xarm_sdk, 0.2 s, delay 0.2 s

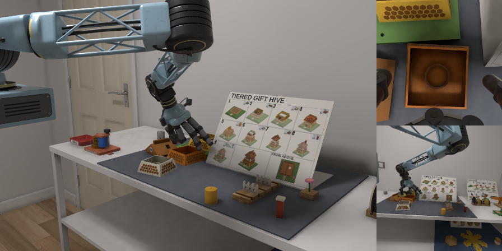R 746 -38 76, 40 -8 -91, -15 -99 2, 127, tips 0 -78 176, 30 114 165, 0 72 178, -30 -25 119. Camera -246 -942 443, 73 65 -22, 67 -75 -2
arm.set_servo_cartesian([746.4, -37.7, 75.8, 178.6, -23.9, -8.2])
arm.set_gripper_position(710)
arm.move_thumb(0.0, -78.4, 176.1)
arm.move_index(30.3, 114.2, 165.3)
arm.move_middle(0.0, 72.1, 177.9)
arm.move_ring(-30.3, -25.4, 119.5)

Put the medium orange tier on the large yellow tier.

arm.set_servo_cartesian([745.7, -37.4, 50.4, 178.6, -23.9, -8.2])
arm.set_gripper_position(709)
arm.move_thumb(0.0, -78.2, 176.1)
arm.move_index(30.3, 112.2, 167.3)
arm.move_middle(0.0, 72.1, 177.8)
arm.move_ring(-30.3, -25.4, 120.2)
